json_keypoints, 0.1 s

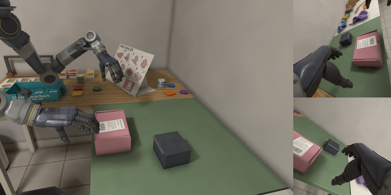R 364 -178 181, 44 3 -90, 90 -2 44, 90, tips 15 -6 125, 21 99 126, 4 99 125, -12 100 122, -27 97 106. L 486 199 207, 11 -18 -98, -50 84 -21, 90, tips 15 6 124, 21 -99 126, 4 -99 126, -13 -100 121, -28 -100 105. Base. Camera 428 -674 554, 25 85 -45, 96 -26 4
{"right": {"points": [311.6, -181.2, 289.0, 315.0, -176.6, 157.1, 413.8, -178.5, 205.5], "thumb": [14.8, -5.7, 124.6], "index": [21.1, 99.3, 125.7], "middle": [3.6, 99.4, 125.4], "ring": [-12.4, 99.7, 121.8], "little": [-26.9, 96.7, 106.1]}, "left": {"points": [473.5, 220.9, 324.8, 458.8, 245.6, 196.0, 514.2, 153.2, 219.0], "thumb": [15.0, 6.1, 124.4], "index": [20.7, -99.1, 125.6], "middle": [4.0, -99.1, 125.5], "ring": [-12.7, -99.7, 121.5], "little": [-27.7, -99.8, 104.8]}, "base": [0.0, 0.0, 0.000]}

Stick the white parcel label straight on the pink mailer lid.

{"done": true}
